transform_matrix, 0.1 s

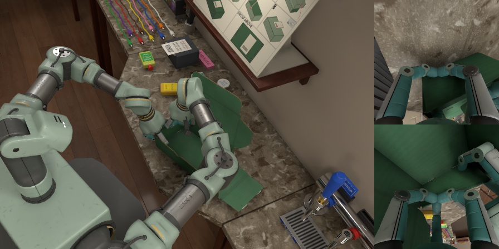R 558 123 65, 8 26 -96, -46 86 20, 0, tips 0 -7 128, 6 5 127, -8 5 128. L 495 138 12, 28 -20 -94, 93 29 21, 7, tips 0 8 132, 4 -2 133, -20 -8 130. Base. Camera -51 -444 1075, 48 41 -77, 71 -70 7
right matrix: -0.882 -0.465 0.077 0.558 -0.432 0.863 0.262 0.123 -0.189 0.198 -0.962 0.065; gripper: 0.000; thumb: 0.000 -0.007 0.128; index: 0.006 0.005 0.127; middle: -0.008 0.005 0.128
left matrix: -0.226 0.934 0.275 0.495 0.936 0.286 -0.203 0.138 -0.268 0.212 -0.940 0.012; gripper: 0.007; thumb: 0.000 0.008 0.132; index: 0.004 -0.002 0.133; middle: -0.020 -0.008 0.130
base: 0.000 0.000 0.000

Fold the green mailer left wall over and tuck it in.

right matrix: -0.887 -0.457 0.061 0.557 -0.433 0.871 0.233 0.121 -0.160 0.181 -0.970 0.047; thumb: 0.000 -0.009 0.132; index: 0.007 0.004 0.130; middle: -0.005 -0.002 0.131
left matrix: -0.218 0.935 0.279 0.495 0.939 0.279 -0.203 0.137 -0.267 0.217 -0.939 0.008; gripper: 0.003; thumb: 0.000 0.005 0.130; index: -0.002 0.001 0.128; middle: -0.018 -0.010 0.130
